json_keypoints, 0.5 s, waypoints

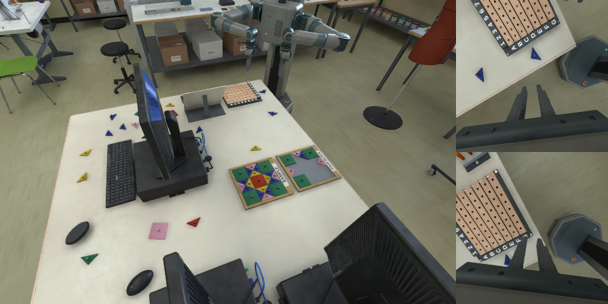R 541 27 128, 1 0 -100, -94 -33 -1, 26. L 540 298 178, 0 0 -100, -84 -55 0, 26. Base. Camera 1906 831 959, -52 -38 -76, -59 80 0
{"right": {"points": [539.9, 27.5, 247.7, 562.4, 34.5, 127.8, 519.3, 19.4, 127.6]}, "left": {"points": [540.2, 298.2, 298.3, 521.1, 285.2, 178.3, 559.2, 310.2, 178.2]}, "base": [0.0, 0.0, 0.000]}

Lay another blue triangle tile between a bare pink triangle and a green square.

{"left": {"points": [540.5, 298.4, 298.1, 521.4, 285.5, 178.1, 559.5, 310.5, 178.0]}, "base": [57.0, -60.6, 0.024]}
